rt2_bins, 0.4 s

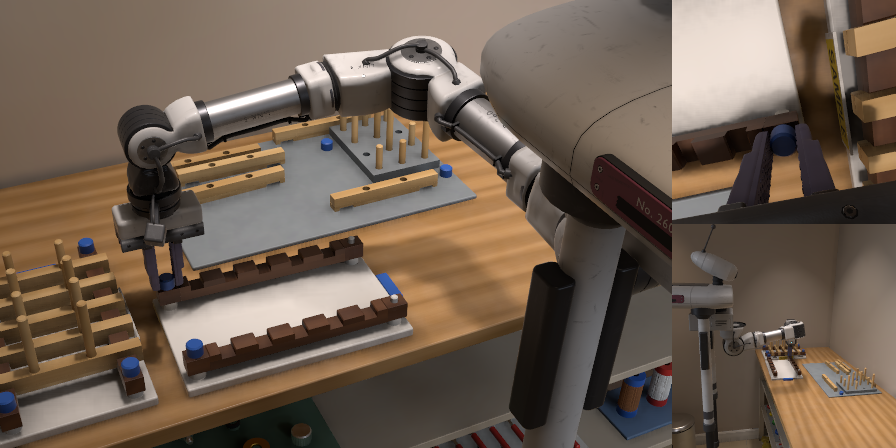R 647 412 65, 1 0 -100, 2 100 0, 21. Base. Camera -380 593 855, 76 -32 -57, -39 -92 0

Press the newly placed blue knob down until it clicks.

0 128 128 128 128 128 128 208 128 128 128
